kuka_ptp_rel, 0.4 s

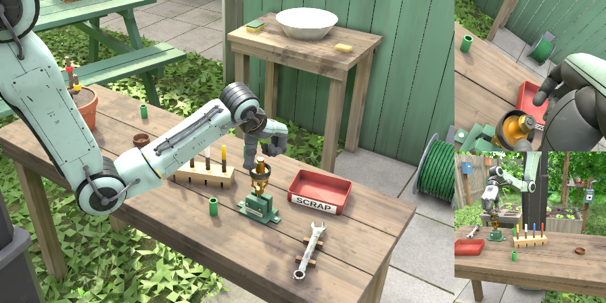R joints 36 8 108 15 -82 -23, 542 -247 178, 0 1 -100, 98 -18 -1, 34, tips 20 20 134, 21 93 135, 8 52 89, -13 48 80. Torso joints 736. Camera -403 -672 911, 72 40 -56, 48 -88 -1

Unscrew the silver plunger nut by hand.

PTP_REL {A1 -0.82, A2 -4.77, A3 5.88, A4 -9.44, A5 1.29, A6 14.74}
GRIP(33.2)
